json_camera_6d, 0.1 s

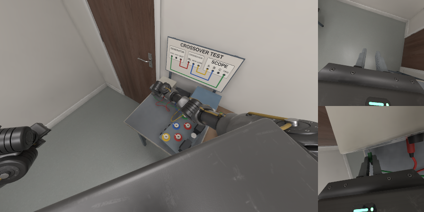R -37 -117 953, -15 6 99, 74 67 7, 10. L -539 139 478, -52 20 83, 52 -69 49, 26. Base. Camera 1621, 0 -57 -82
{"right": {"position": [-0.037, -0.117, 0.953], "rotation": [0.659, -0.737, 0.148, 0.737, 0.672, 0.067], "gripper": 0.010}, "left": {"position": [-0.539, 0.139, 0.478], "rotation": [-0.672, -0.694, -0.259, 0.525, -0.693, 0.495], "gripper": 0.026}, "base": [0.000, 0.000, 0.000]}

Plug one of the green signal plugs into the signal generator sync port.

{"right": {"position": [-0.032, -0.122, 0.957], "rotation": [0.661, -0.736, 0.144, 0.736, 0.674, 0.066], "gripper": 0.000}, "left": {"position": [-0.539, 0.139, 0.479], "rotation": [-0.672, -0.694, -0.258, 0.525, -0.692, 0.495], "gripper": 0.026}, "base": [0.000, 0.000, 0.000]}
